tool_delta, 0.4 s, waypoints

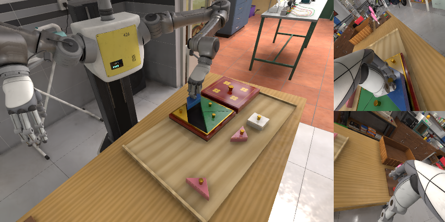R -386 367 409, 0 100 0, 36 0 -93, 104, tips 9 -10 133, 25 112 135, 6 113 135, -11 113 131. L 106 518 758, -1 100 -1, 52 1 86, 4, tips 16 -38 134, 26 -59 136, 7 -59 135, -11 -46 62. Camera 609, -3 63 78, 100 5 0

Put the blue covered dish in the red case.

R500500500i500500500m500500500 L499499502500500499496t500492498i499505498m500503499r500500500
